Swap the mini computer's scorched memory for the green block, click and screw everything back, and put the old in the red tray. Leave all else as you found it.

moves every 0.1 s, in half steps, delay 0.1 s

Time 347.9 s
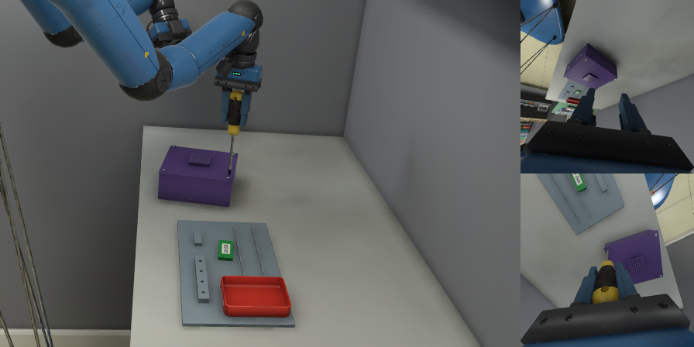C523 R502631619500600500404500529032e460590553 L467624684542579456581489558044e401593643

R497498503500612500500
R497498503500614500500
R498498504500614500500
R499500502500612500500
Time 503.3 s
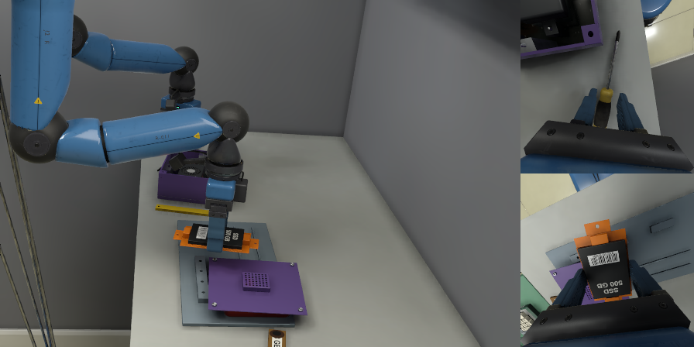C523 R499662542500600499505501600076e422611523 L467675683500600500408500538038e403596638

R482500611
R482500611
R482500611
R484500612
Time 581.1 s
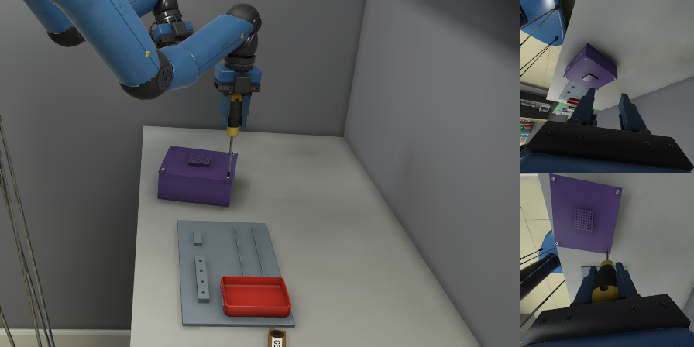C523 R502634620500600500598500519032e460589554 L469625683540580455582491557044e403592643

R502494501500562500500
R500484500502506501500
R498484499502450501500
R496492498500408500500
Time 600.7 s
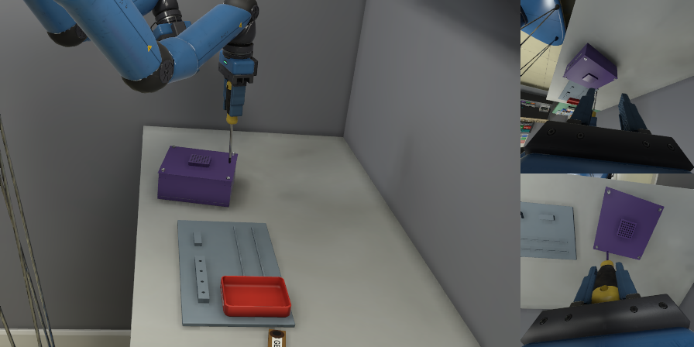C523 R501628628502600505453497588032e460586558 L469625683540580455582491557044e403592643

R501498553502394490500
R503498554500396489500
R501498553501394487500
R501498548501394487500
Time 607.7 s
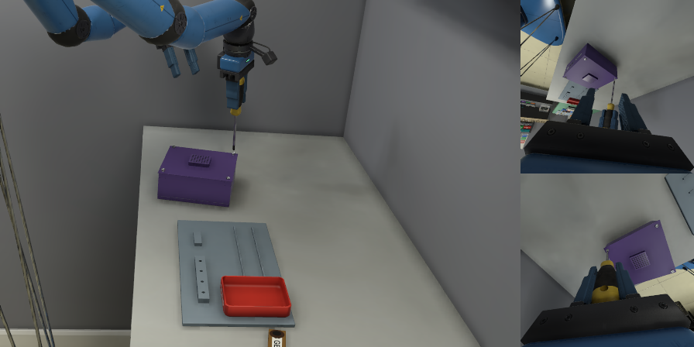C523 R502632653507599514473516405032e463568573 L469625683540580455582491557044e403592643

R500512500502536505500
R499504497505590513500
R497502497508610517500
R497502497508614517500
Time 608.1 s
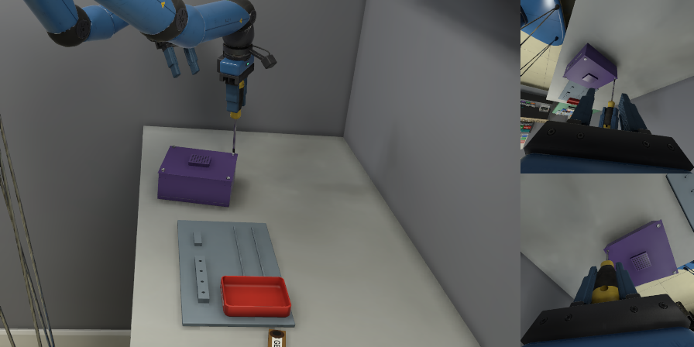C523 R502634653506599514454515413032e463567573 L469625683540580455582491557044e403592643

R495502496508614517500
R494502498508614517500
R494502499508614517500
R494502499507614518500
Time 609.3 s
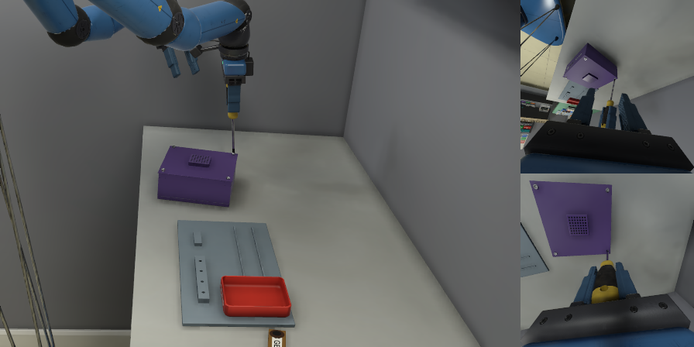C523 R501634653507599514497486599032e462568573 L469625683540580455582491557044e403592643

R500502504510612517500
R500502504510612517500
R500500504509614519500
R503500503509614519500
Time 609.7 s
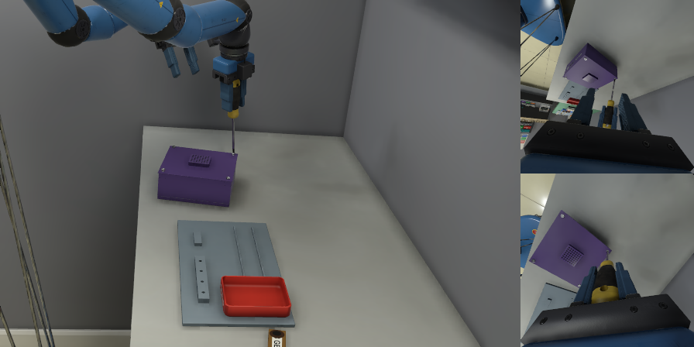C523 R501634654507599514574485565032e462567574 L469625683540580455582491557044e403592643

R503502503510614517500
R501502503508606517500
R501502503506566511500
hold
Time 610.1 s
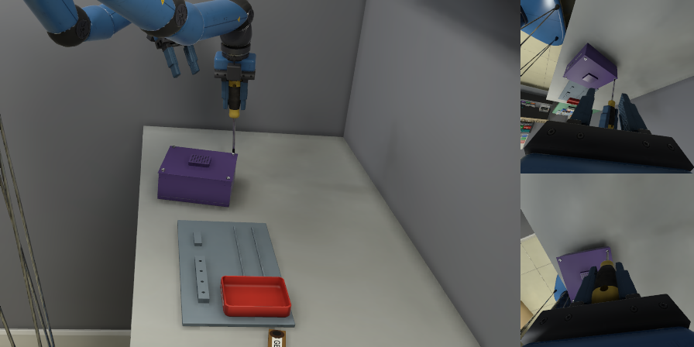C523 R502634654507599514599495486032e463565575 L469625683540580455582491557044e403592643

hold
hold
R497492501500494500500
R496482498501480498500
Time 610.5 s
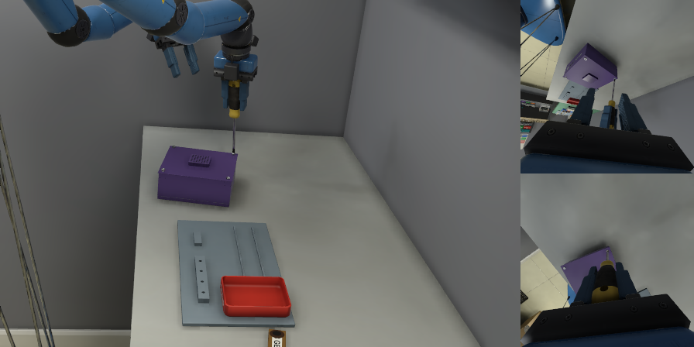C523 R502634654507599514597497476032e463565575 L469625683540580455582491557044e403592643

R496484498499444493500
R496492498495408487500
R496496498492392483500
R496498498492390483500
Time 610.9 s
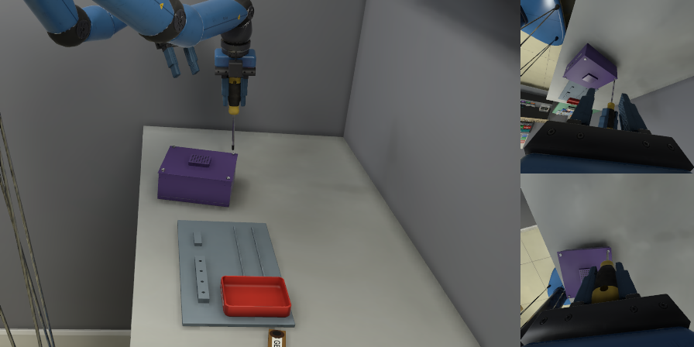C523 R501632654506599515598491517032e462567573 L469625684540580455582491557044e403592643

R497498497492390483500
R497500497494388484500
R497500497493388486500
R498500495491390485500
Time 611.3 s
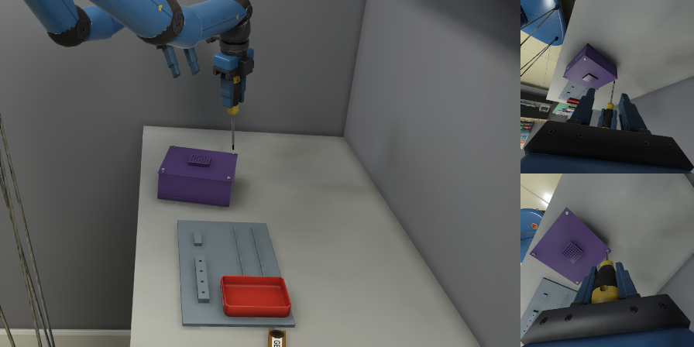C523 R500632654507599515551484584032e462569573 L469625683540580455582491557044e403592643

R501500494492390483500
R501500494492388483500
R500500496494388484500
R502498496494388484500
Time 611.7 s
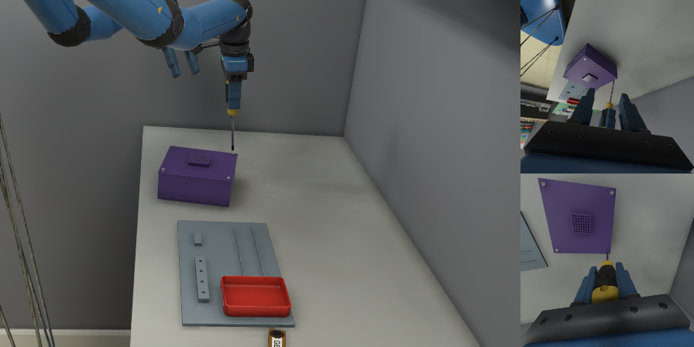C523 R500632652506599514469489594032e462570572 L469625683540580455582491557044e403592643

R503498497492388483500
R505498498492390483500
R505498498494390484500
R503500499494388484500
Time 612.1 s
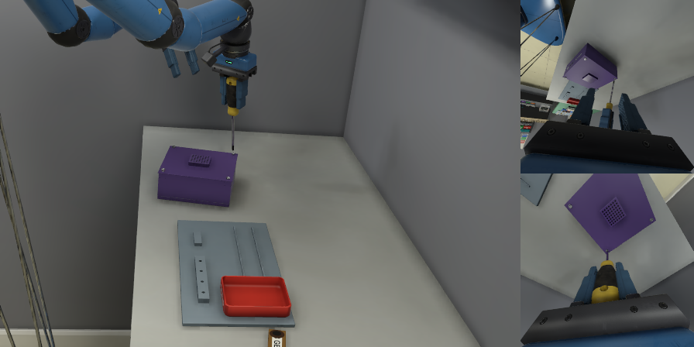C523 R501632652506599514408501539032e462570572 L469625683540580455582491557044e403592643

R503500499492388483500
R504498502492390483500
R504496502494388484500
R504498502494388484500
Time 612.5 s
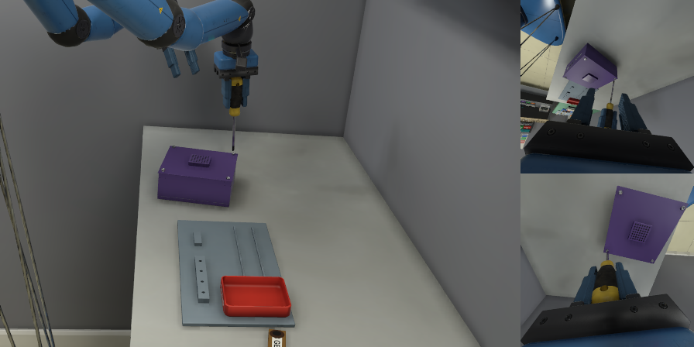C523 R502632652507599514411512457032e463569572 L469625683540580455582491557044e403592643

R501500503492390483500
R501500503494396484500
R500508504496430489500
R501516503
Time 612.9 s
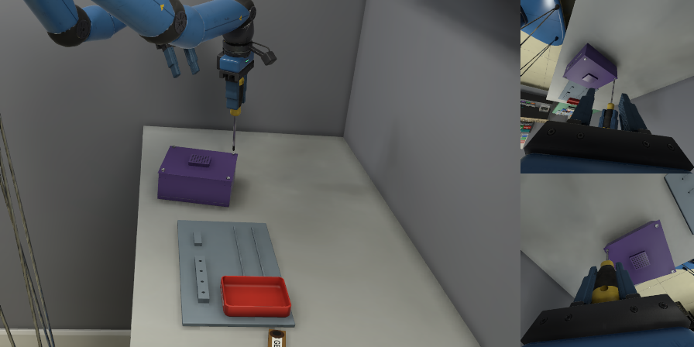C523 R502632653507599514473515405032e463568573 L469625683540580455582491557044e403592643

R500510500502536505500
R499504497507588514500
R497502497508610517500
R497502497508614517500
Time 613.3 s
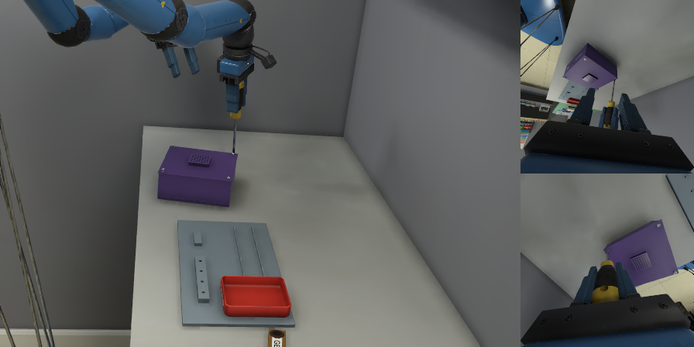C523 R502634653506599514454516413032e463567573 L469625683540580455582491557044e403592643

R494502498508614517500
R494502498508614517500
R494502498508614517500
R496502500507614518500
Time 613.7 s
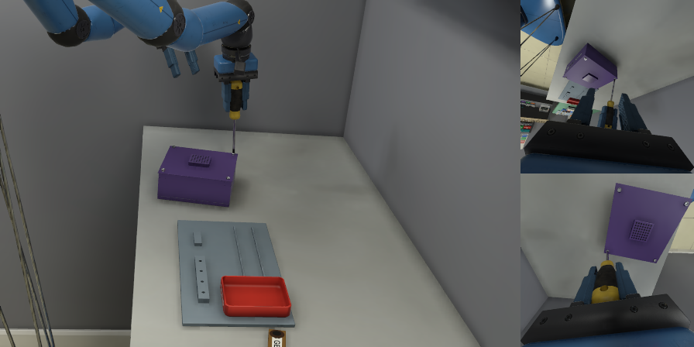C523 R502634652507599514402510480032e462569572 L469625683540580455582491557044e403592643

R496502500507614518500
R495502502507614518500
R495502502508612517500
R495502502510612517500
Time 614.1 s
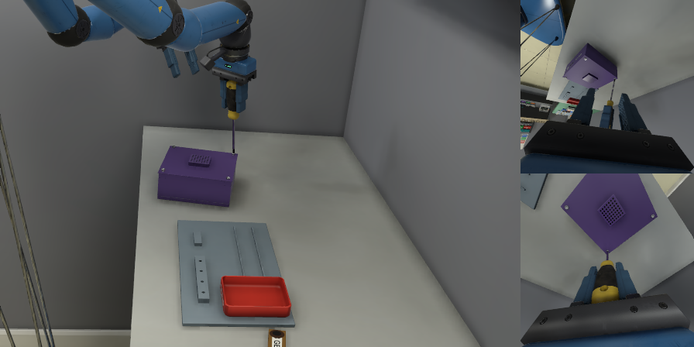C523 R501634652507599514422497562032e462569573 L469625683540580455582491557044e403592643

R497502503509614519500
R498502506509614519500
R498502506507614518500
R498502506507614518500
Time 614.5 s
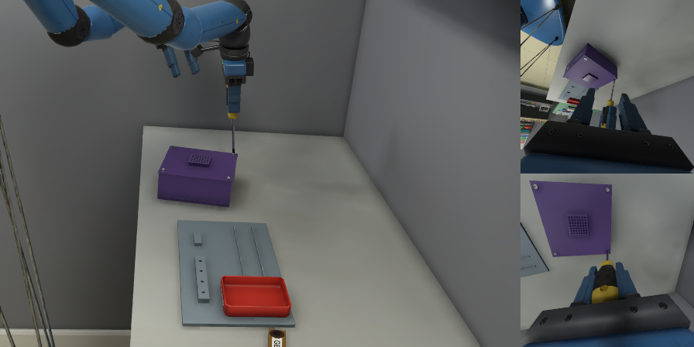C523 R501634653507599514497486599032e462568573 L469625683540580455582491557044e403592643

R500502504510614517500
R500502504510612517500
R500500504510612517500
R503502503510614517500
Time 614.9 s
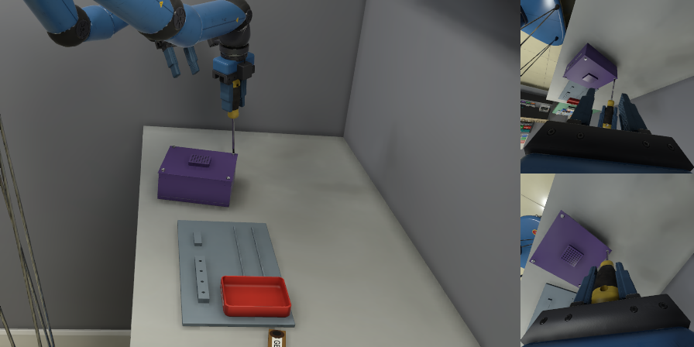C523 R501634654507599514574485565032e462566574 L469625683540580455582491557044e403592643

R503502503510614517500
R504500502508604517500
R502492501506560511500
R498482499501506503500
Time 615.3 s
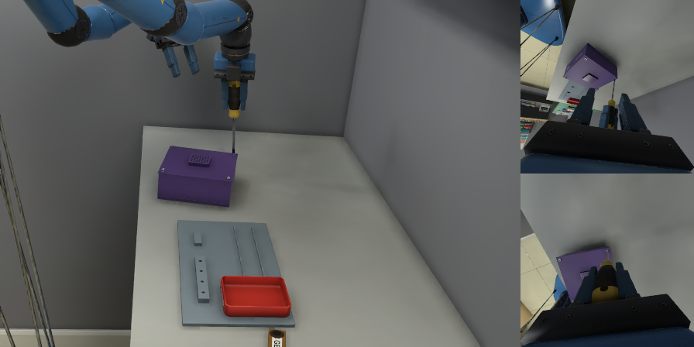C523 R501634654507599514599495487032e463565575 L469625683540580455582491557044e403592643

R496482500497450492500
R496490498495408487500
R495498496494390484500
R495500496494388484500
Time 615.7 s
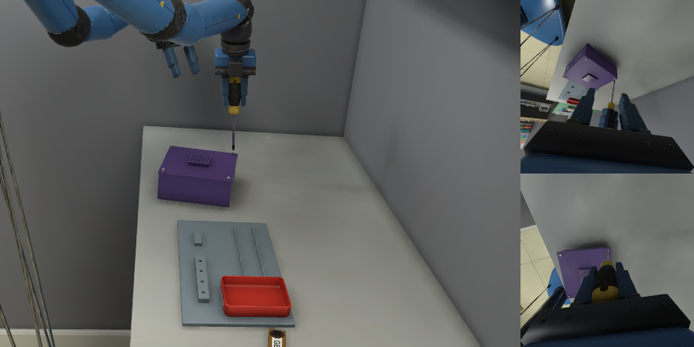C523 R501632654506599514598491516032e463567574 L469625684540580455582491557044e403592643

R497500497492390483500
R499498497492390483500
R497500497494388484500
R497500497493388486500
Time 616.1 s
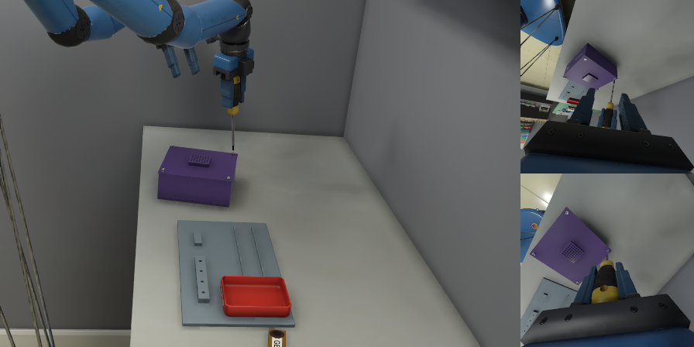C523 R500632653507599514551484584032e462568573 L469625683540580455582491557044e403592643

R498500495492388483500
R501498494492390483500
R501500494492390483500
R503498497494388484500
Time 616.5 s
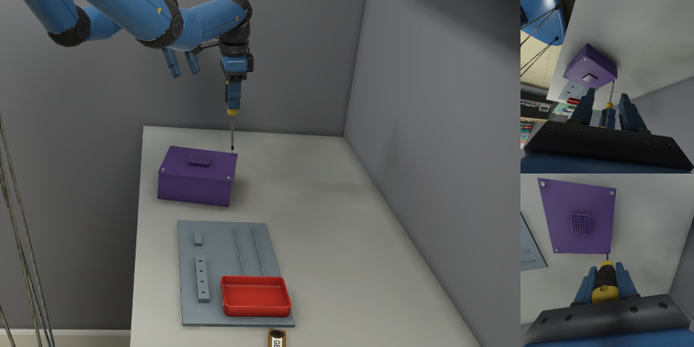C523 R500632652506599514469489594032e462570572 L469625683540580455582491557044e403592643

R503500497492388483500
R505498498492388483500
R504498500494388484500
R503498499494390484500
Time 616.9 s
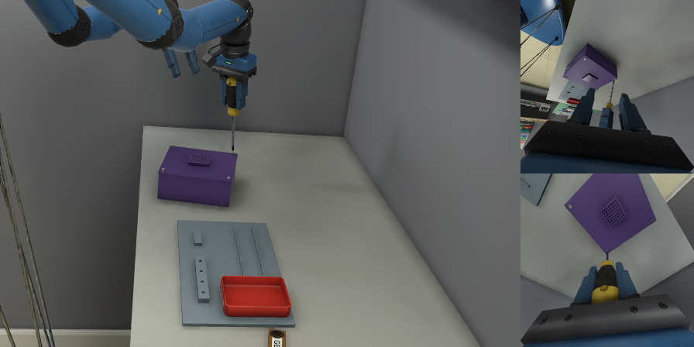C523 R501632652507599514408501539032e462570572 L469625683540580455582491557044e403592643

R503500499492390483500
R504498500492388483500
R504498502494388484500
R504498502494388484500
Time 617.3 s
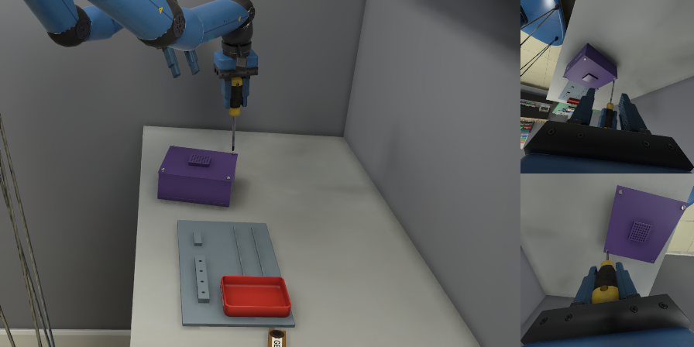C523 R502632652506599514411512457032e463569572 L469625683540580455582491557044e403592643

R501498503492390483500
R501498503494398484500
R499498502496434489500
hold
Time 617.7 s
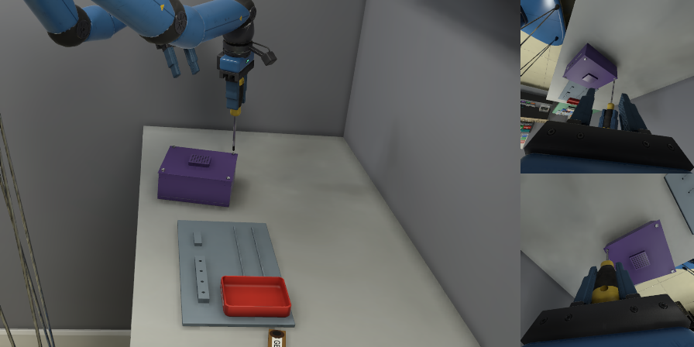C523 R502632653506599514473515405032e463568573 L469625683540580455582491557044e403592643

hold
hold
R501510503500494500500
R501518503500496500500
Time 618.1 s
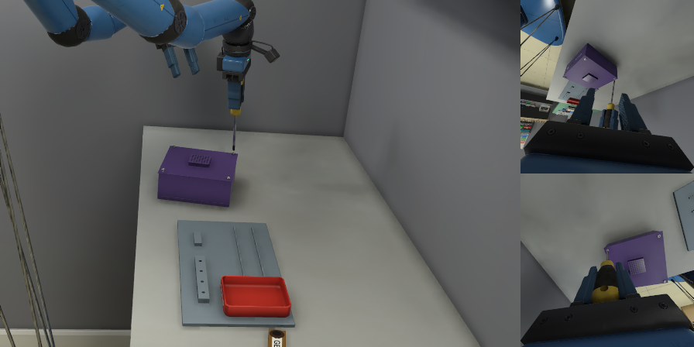C523 R502632653507599514482515403032e463568573 L469625683540580455582491557044e403592643

R500512500504540506500
R499504497507588514500
R497502497508610517500
R497502497508614517500
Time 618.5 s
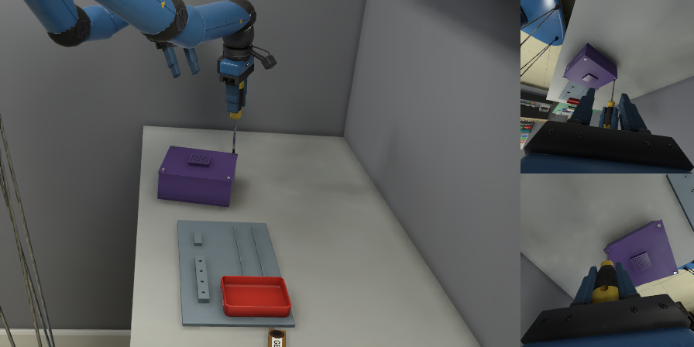C523 R502634653506599514454516413032e463567573 L469625683540580455582491557044e403592643

R494502498508614517500
R494502498508614517500
R494502499507614518500
R496502500507614518500
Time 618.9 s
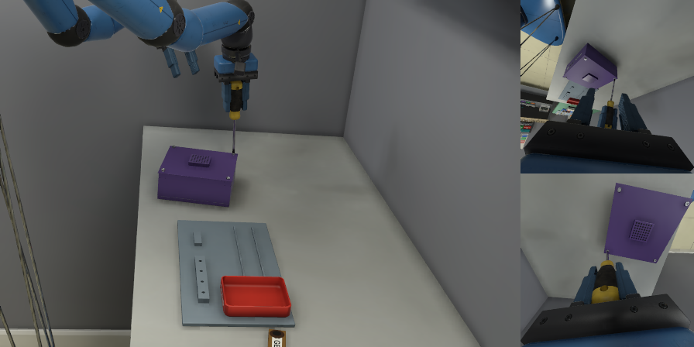C523 R502634652507599515403510480032e462569572 L469625683540580455582491557044e403592643

R496502500507612518500
R495502502507612518500
R495502502507614518500
R495502502508614517500
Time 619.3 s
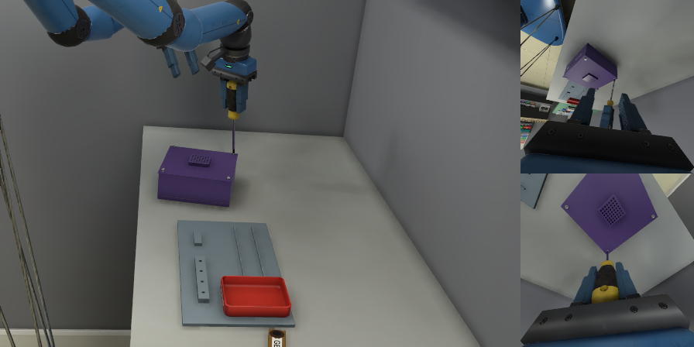C523 R501634652507599514421497561032e462569573 L469625683540580455582491557044e403592643

R495502502510614517500
R496502505509614519500
R498502506509614519500
R498502506507612518500
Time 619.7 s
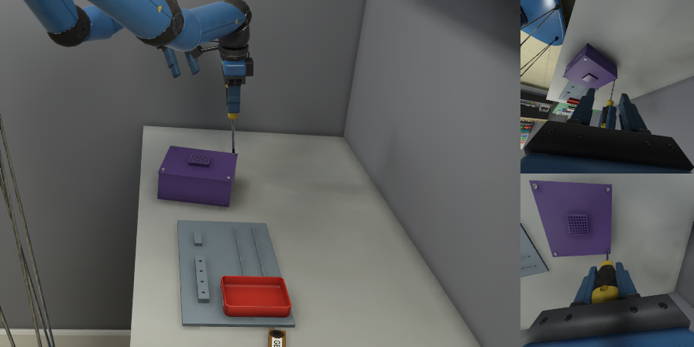C523 R501634653507599514497486599032e462568573 L469625683540580455582491557044e403592643

R499502506509612519500
R500502504509614519500
R500502504510614517500
R503502503510614517500
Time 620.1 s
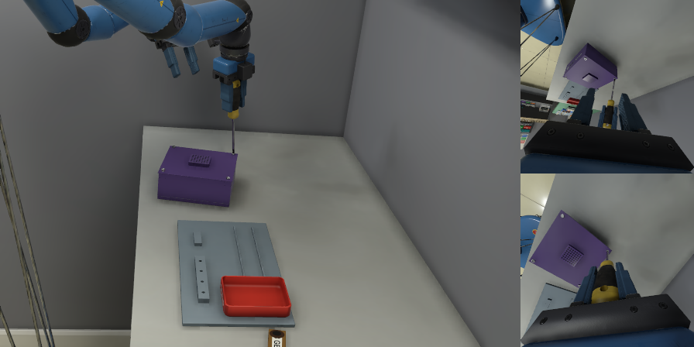C523 R501634654507599514575486565032e462566574 L469625683540580455582491557044e403592643

R503502503510614517500
R503500503508604517500
R501492503504558511500
R498482499501504503500
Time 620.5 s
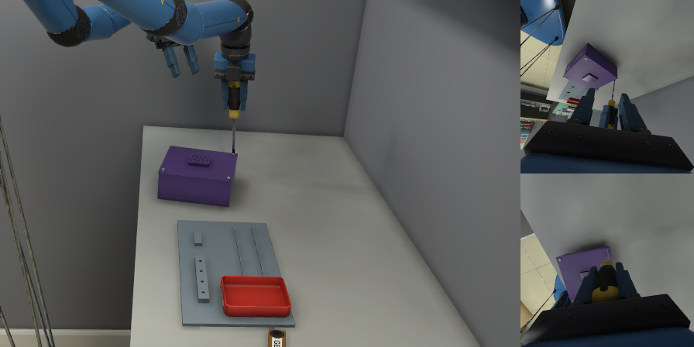C523 R501634654507599514599495487032e463564575 L469625683540580455582491557044e403592643

R496482498499448493500
R495492496495406487500
R495496496492386483500
R496498498492384483500
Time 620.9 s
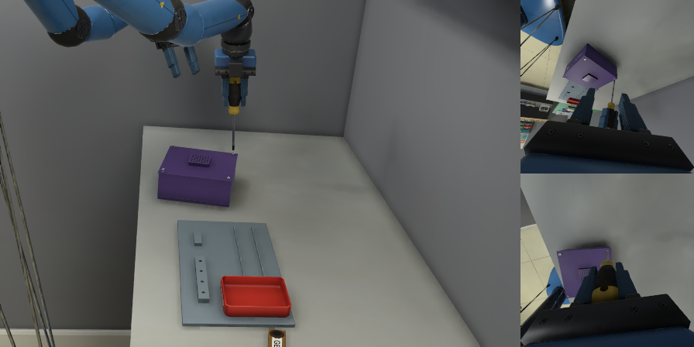C523 R501632654506599514598491518032e462567574 L469625684540580455582491557044e403592643

R496500498494384484500
R497500497494384484500
R498500495492384483500
R500500496492384483500
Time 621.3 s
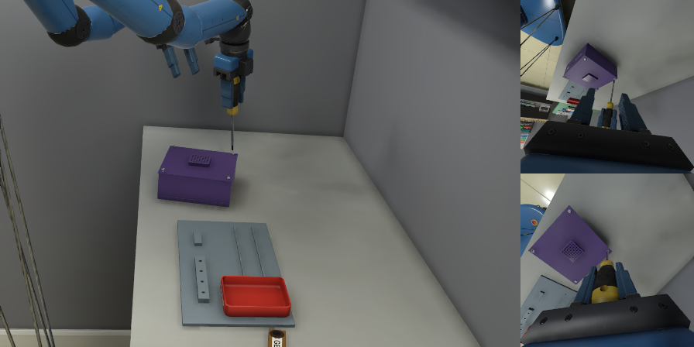C523 R500632653506599515546484587032e462569573 L469625683540580455582491557044e403592643

R501500494492382483500
R501500494492382483500
R502500496492384483500
R503500497493384482500
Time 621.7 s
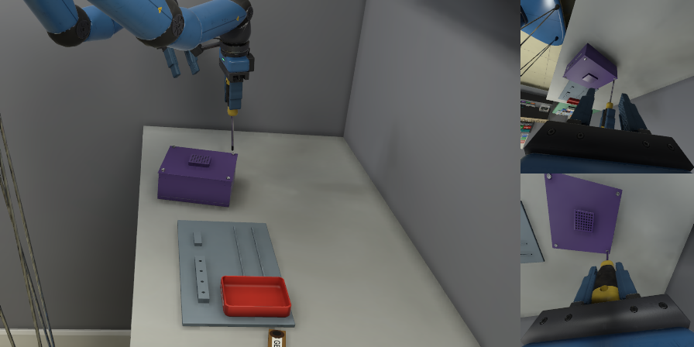C523 R500632652506599514459490591032e462569572 L469625683540580455582491557044e403592643

R503498497495384482500
R503500497494390484500
R503508499494426489500
R502516501497474497500
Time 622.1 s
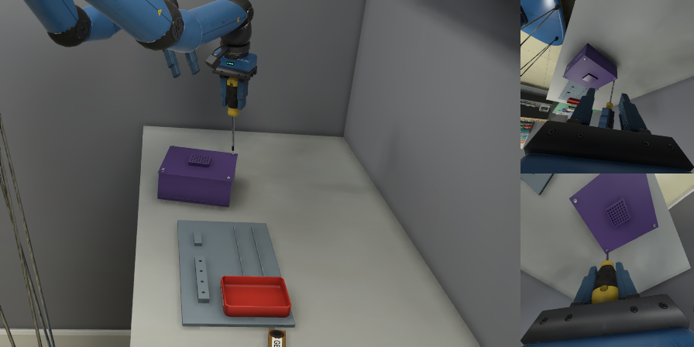C523 R501632652506599515404502528032e462570571 L469625683540580455582491557044e403592643

R499512502502536505500
R497508501506586511500
R495504502506606516500
R495502502507610518500
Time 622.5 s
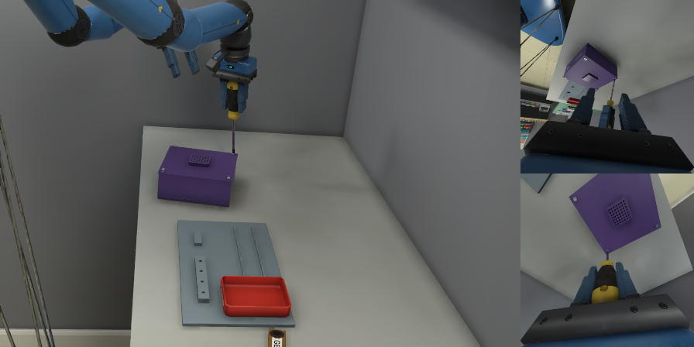C523 R501635652507599514411500546032e462569572 L469625683540580455582491557044e403592643

R495502502508610517500
R497502503508608517500
R497502503507610518500
R498502506508610517500
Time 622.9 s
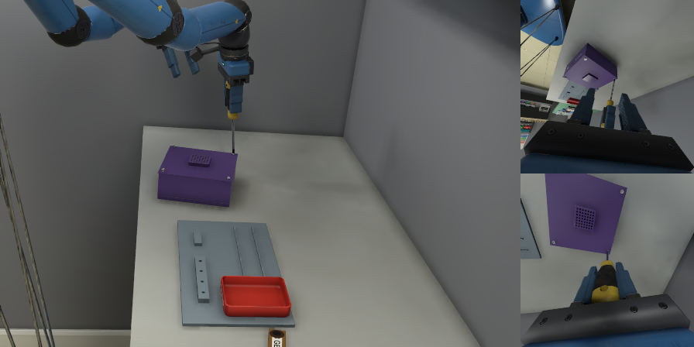C523 R501635653507599514474488596032e462568573 L469625683540580455582491557044e403592643

R498502506508610517500
R500502504510604517500
R499502502508566512500
R499502502504526506500
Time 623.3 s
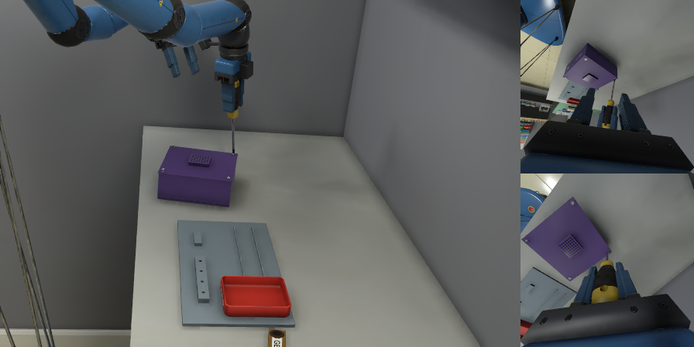C523 R501634654508599513552485584032e462566574 L469625683540580455582491557044e403592643

hold
R497502501
R497502501504508502500
R499502502504536506500
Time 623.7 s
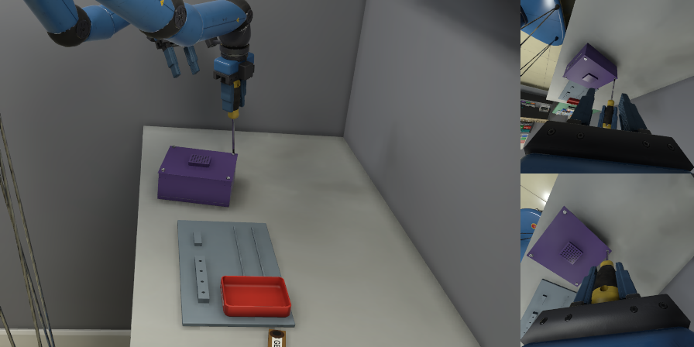C523 R501634654507599514561485578032e462566574 L469625683540580455582491557044e403592643

R498502504506566511500
R501502503508582512500
R501502503508580512500
R499502502505552509500
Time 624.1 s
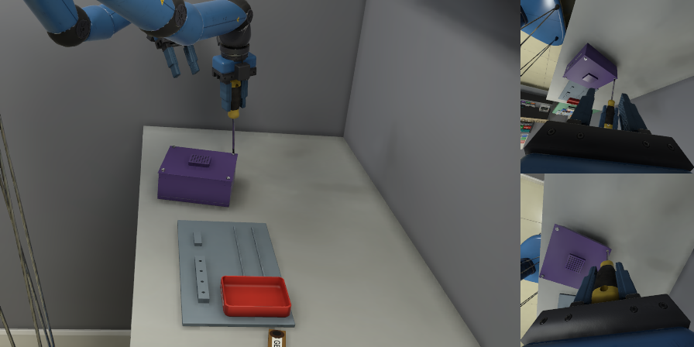C523 R501634654507599513587487548032e463565575 L469625683540580455582491557044e403592643

hold
hold
hold
R496486498502496501500
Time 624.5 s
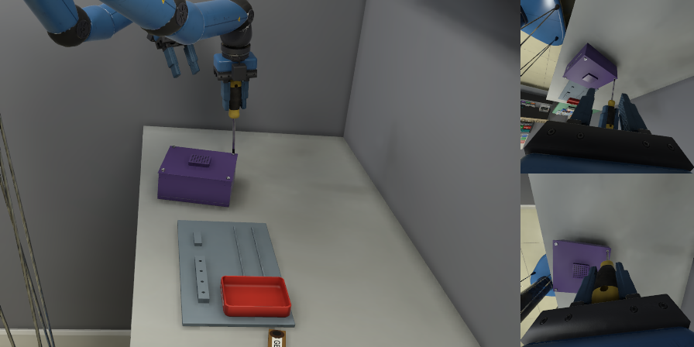C523 R501634654507599513595490528032e463565575 L469625683540580455582491557044e403592643

R494472498501480498500
R492464494497444492500
R488474486495410487500
R485486485493394486500
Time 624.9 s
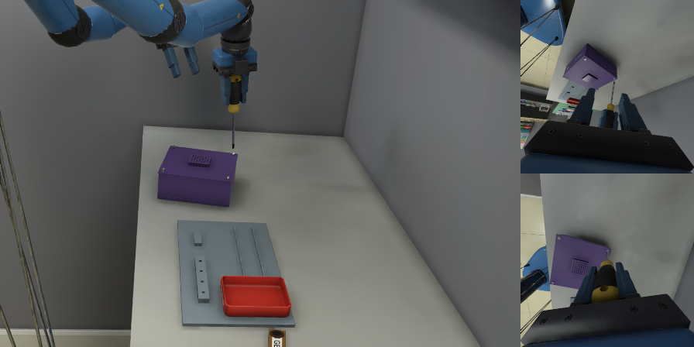C523 R500630654507599514587487547032e462569573 L469625684540580455582491557044e403592643

R482494481493392486500
R479498478493392486500
R476502474493392486500
R471500470493394486500
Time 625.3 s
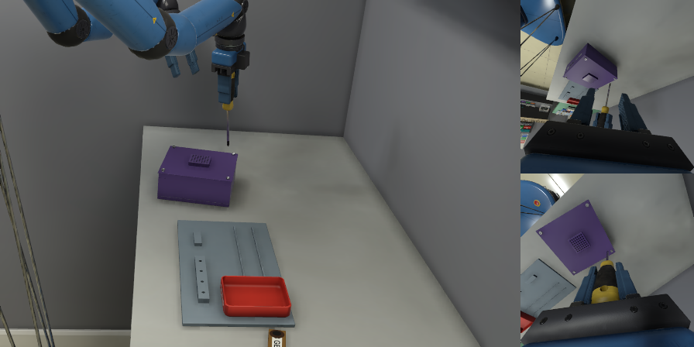C523 R497628649506599514524485596032e459576569 L469625683540580455582491557044e403592643

R469500467494392484500
R468498464494392484500
R466498462493394486500
R466500462493394486500
